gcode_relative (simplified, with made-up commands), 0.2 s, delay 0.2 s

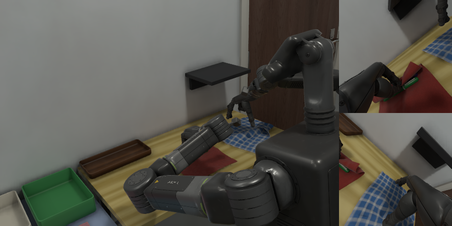R 520 -236 79, 0 0 -100, 100 8 0, 96, tips 15 -13 123, 23 106 124, 6 106 125, -10 40 66, -21 39 60. L 529 0 34, 30 0 -95, -95 4 -30, 0, tips 15 -38 125, 24 -49 125, 7 -49 127, -10 -42 56, -22 -42 51. Base. Camera -318 650 672, 76 -50 -41, -58 -81 -8

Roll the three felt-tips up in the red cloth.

T2 G91 G1 X-5.6 Y0.3 Z0.4 A0.4 B9.0 C0.0 S0.5
T2 M100 (thumb) 0.0 10.1 2.7
T2 M100 (index) 2.2 -9.7 2.8
T2 M100 (middle) 0.4 -10.5 2.7
T2 M100 (ring) 0.2 1.4 2.2
